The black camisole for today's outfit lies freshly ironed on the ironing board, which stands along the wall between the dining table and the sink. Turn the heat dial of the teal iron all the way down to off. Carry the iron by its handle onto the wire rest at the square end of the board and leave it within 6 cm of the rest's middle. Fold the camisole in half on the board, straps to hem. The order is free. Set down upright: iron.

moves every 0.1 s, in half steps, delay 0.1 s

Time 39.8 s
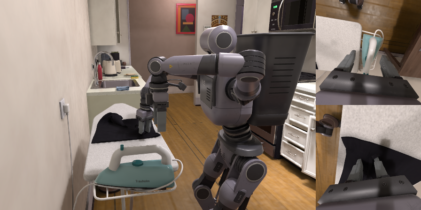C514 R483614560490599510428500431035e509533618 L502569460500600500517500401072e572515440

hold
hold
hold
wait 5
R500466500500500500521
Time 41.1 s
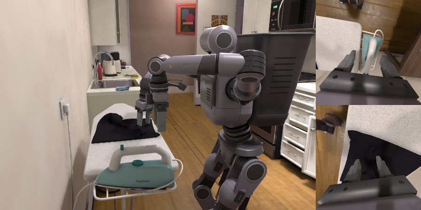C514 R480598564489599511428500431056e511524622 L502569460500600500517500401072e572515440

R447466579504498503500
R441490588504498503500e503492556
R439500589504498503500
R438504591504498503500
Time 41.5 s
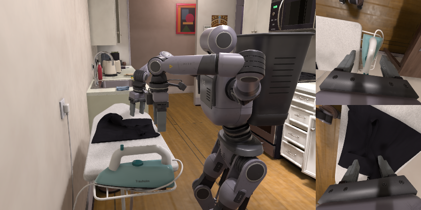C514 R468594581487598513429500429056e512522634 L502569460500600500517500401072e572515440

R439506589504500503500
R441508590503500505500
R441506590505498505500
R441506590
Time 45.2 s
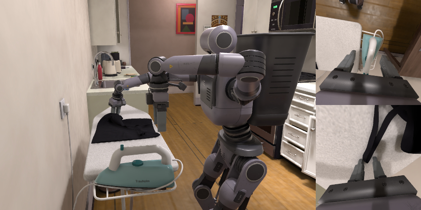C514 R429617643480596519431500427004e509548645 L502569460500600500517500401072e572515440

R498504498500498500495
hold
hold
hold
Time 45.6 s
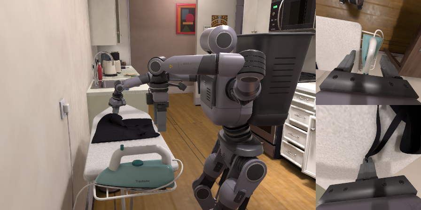C514 R429617642480596519432500427006e509548645 L502569460500600500517500401072e572515440

hold
hold
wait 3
R502476492
R502446482
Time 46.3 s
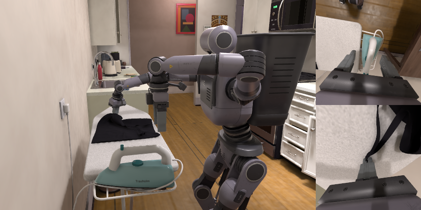C514 R429617642480596519432500427002e509547646 L502569460500600500517500401072e572515440

R500420469502494502500
R501414455503488507500
R499414445502484509500
R499418436502480509500
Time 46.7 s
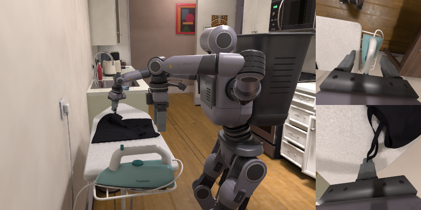C514 R429600634475595519436499423002e510537647 L502569460500600500517500401072e572515440

R497428426502478509500
R496436420504478509500
R496444411504476511500
R497452407504474511500
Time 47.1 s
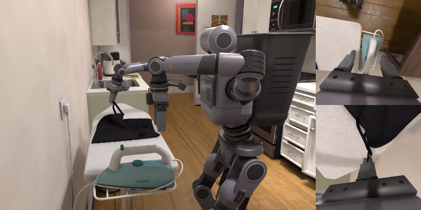C514 R428585619467593517449497414002e510529641 L502569460500600500517500401072e572515440

R496462403504474511500
R494474401504474511500
R495484397503474513500
R497494395503474513500
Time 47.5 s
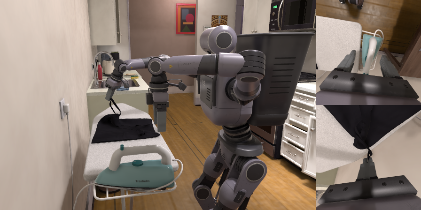C514 R426578598456589512467496406002e510527631 L502569460500600500517500401072e572515440

R501506398504474511500
R503516398504474511500
R504528401504476511500
R507540406504478511500
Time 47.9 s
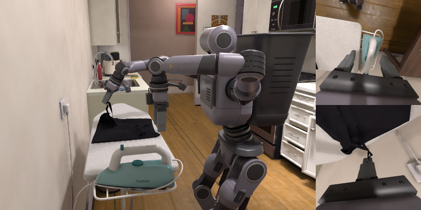C514 R426579576447585505486497401002e510530618 L502569460500600500517500401072e572515440

R510552412502478511500
R511560418502478511500
R513568427502480509500
R513578435502484509500
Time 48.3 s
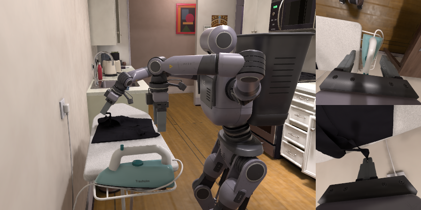C514 R428591557441581498502499400002e510538609 L502569460500600500517500401072e572515440

R511580449501490506500
R508576463
R505564477500498500500
R505548487
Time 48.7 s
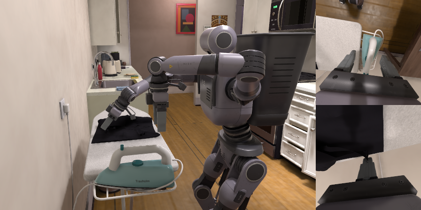C514 R431607547439579495508500400002e513549600 L502569460500600500517500401072e572515440

R501526494
R500510498
hold
hold
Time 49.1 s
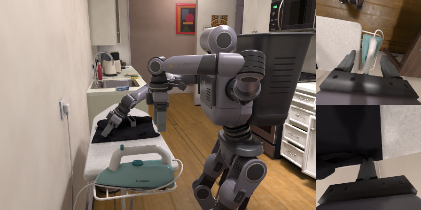C514 R431612546439579495509500400002e513551599 L502569460500600500517500401072e572515440

hold
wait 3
R501504496500500500533
R502508492
hold
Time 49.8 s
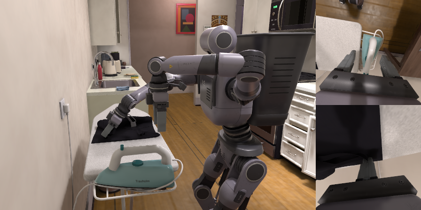C514 R431613545439579495509500400002e514552598 L502569460500600500517500401072e572515440

hold
R500498500
R502488500
R510458500
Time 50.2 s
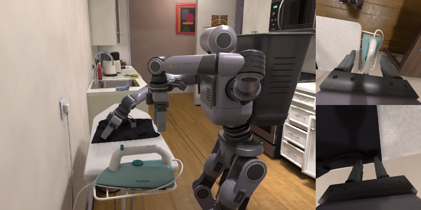C514 R432611545439579495509500400035e514551598 L502569460500600500517500401072e572515440

R520426500e489430532
R532408505e490412537
R543408509
R556420516501500494500
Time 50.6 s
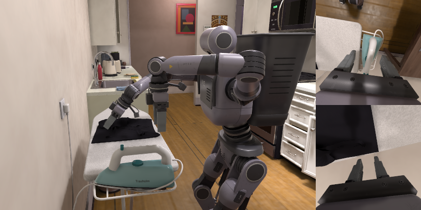C514 R439593546439579495508500400035e512535606 L502569460500600500516500401072e572515440

R569430521500500488500
R579440525501500484500
R584450528502500480500
R586456528503500478500
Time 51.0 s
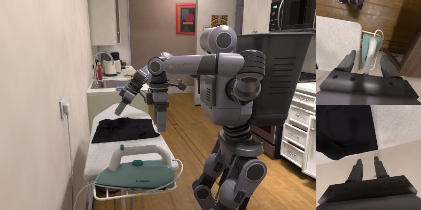C514 R454582551447585496508500400035e513521617 L502569460500600500516500401072e572515440

R581460525502500480500
R567468520501500484500
R550476516502500488500
R527488510
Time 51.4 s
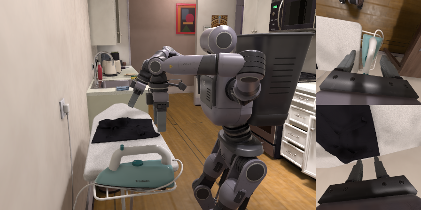C514 R468575555457590497508500400035e515514624 L502569460500600500517500401072e572515440

hold
R500500500
hold
hold
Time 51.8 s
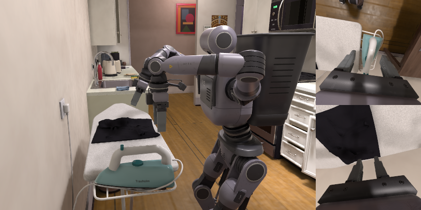C514 R469574556458591497508501400035e516513625 L502569460500600500517500401072e572515440

hold
hold
hold
hold
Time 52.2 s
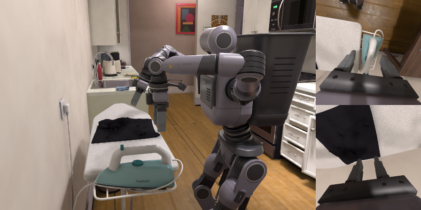C514 R469574556458591497508501400035e516513625 L502569460500600500517500401072e572515440

hold
hold
hold
hold
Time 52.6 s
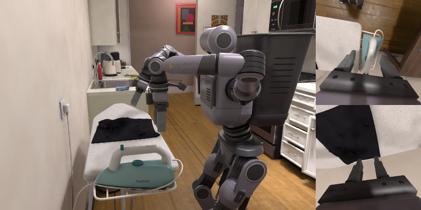C514 R469574556458591497508501400035e516513625 L502569460500600500517500401072e572515440

done
